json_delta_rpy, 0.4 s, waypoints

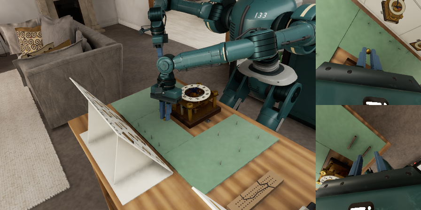R 388 -288 170, -1 0 -100, -64 -77 0, 33. L 599 32 83, 19 8 -98, 40 -92 1, 13. Base. Camera 976 634 621, -42 -72 -56, -82 56 -10

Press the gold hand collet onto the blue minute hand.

{"right": {"position": {"x": 0.0, "y": -0.1, "z": -0.1}}, "left": {"position": {"x": -133.4, "y": -24.9, "z": 72.3}, "rotation": {"roll": 0.2, "pitch": 0.6, "yaw": -17.1}, "grip": 0.00}, "base": {"forward": -0.2, "left": 0.2, "turn_left": 0.0}}
